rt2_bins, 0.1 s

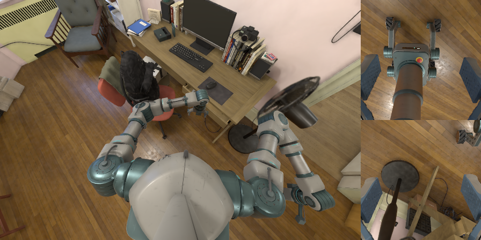R 45 -517 274, 0 0 -100, 0 100 0, 96. L 450 -51 256, 0 0 -100, 0 -100 0, 96. Base. Camera 52 10 1064, 39 5 -92, 14 -99 0

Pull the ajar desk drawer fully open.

0 128 128 128 128 128 128 0 128 128 128 128 128 128 0 133 139 121
